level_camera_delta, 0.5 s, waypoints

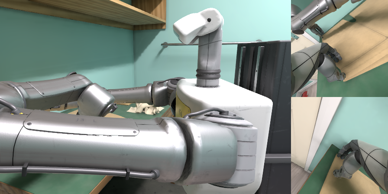R -627 345 626, 0 100 0, -93 0 37, 48, tips 13 19 134, 25 82 135, 6 83 135, -11 84 131. L -227 345 560, 0 100 0, 93 0 -37, 48, tips 13 -19 134, 25 -83 136, 6 -83 135, -11 -84 131. Base. Camera 1171, 0 25 97, 100 1 0

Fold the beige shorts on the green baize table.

R500508499t500500500i500500500m500499501r500500500 L500508500500500500499t500501500i500500500m500500500r500500500 B500500500
